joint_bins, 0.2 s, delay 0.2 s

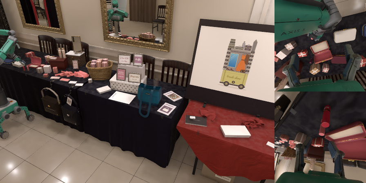R joints 119 -13 45 100 -87 -72 150, 479 -63 119, 43 -48 -77, 74 67 0, 51. L joints 123 7 77 82 123 88 -110, 474 -2 360, 0 0 -100, 0 100 0, 116. Torso joints 292. Base. Camera -1236 -2923 1345, 75 40 -52, 46 -89 -1

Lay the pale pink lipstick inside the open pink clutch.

115 128 120 121 118 131 131 112 128 128 128 129 128 128 128 255 128 128 128 128
